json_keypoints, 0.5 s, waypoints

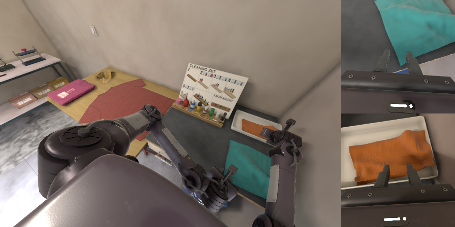R 749 -182 57, 68 4 -73, 7 -100 1, 36. L 385 -66 58, 71 -18 -68, -24 -97 0, 36. Base. Head 38 48. Camera 118 48 643, 52 41 -75, 62 -79 0
{"right": {"points": [667.3, -187.2, 145.0, 747.1, -153.8, 57.1, 751.1, -210.1, 57.5]}, "left": {"points": [300.3, -45.0, 139.8, 378.5, -93.1, 57.7, 391.9, -39.0, 57.6]}, "base": [0.0, 0.0, 0.000], "head": [0.667, 0.841]}

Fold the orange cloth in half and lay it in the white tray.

{"right": {"points": [714.2, -178.7, 112.2, 790.4, -140.2, 23.2, 797.6, -196.2, 23.1]}, "left": {"points": [300.4, -45.0, 139.7, 378.7, -93.1, 57.6, 392.1, -39.0, 57.6]}, "base": [0.1, 0.0, 0.000]}
